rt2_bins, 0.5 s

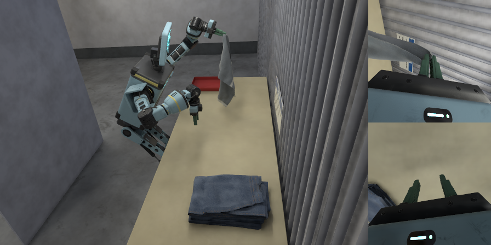R 461 -376 207, 1 0 -100, -1 100 0, 50. L 608 91 611, 93 -4 -37, 37 -3 93, 6. Base. Camera 764 -1782 1127, -22 81 -54, 97 20 -10

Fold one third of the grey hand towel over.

0 128 128 128 128 128 128 138 128 128 128 128 128 128 239 116 97 128
